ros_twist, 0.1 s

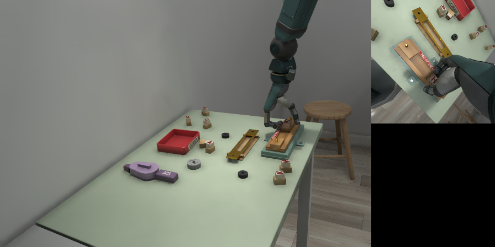R 347 -240 50, -57 -1 -82, 82 -4 -57, 29, tips 16 27 125, 23 69 98, 5 72 104. Base. Camera 313 731 473, 33 -86 -39, -94 -32 -10

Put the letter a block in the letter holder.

twist: {linear: {x: 0.000, y: 0.000, z: 0.000}, angular: {x: 0.00, y: 0.00, z: 0.00}}
gripper: {position: 0.024}
thumb: {thumb_x: 0.000, thumb_y: 0.016, thumb_z: -0.008}
index: {index_x: 0.000, index_y: 0.000, index_z: 0.000}
middle: {middle_x: 0.000, middle_y: 0.000, middle_z: 0.000}
cmd_vel: {linear: {x: 0.000, y: 0.000}, angular: {z: 0.00}}
